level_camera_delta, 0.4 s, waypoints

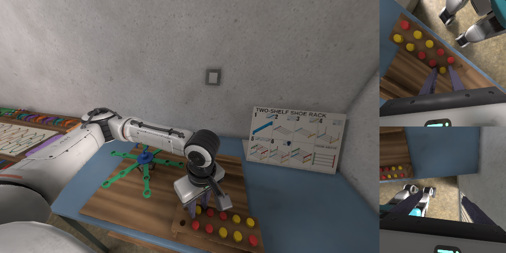R 393 232 -16, 0 100 0, 90 0 -44, 128. L 26 439 194, 0 100 0, -84 0 -55, 36. Base. Camera 552, 0 55 84, 100 0 0

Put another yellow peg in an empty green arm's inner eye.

R500500500 L500504501500500500464 B500500500
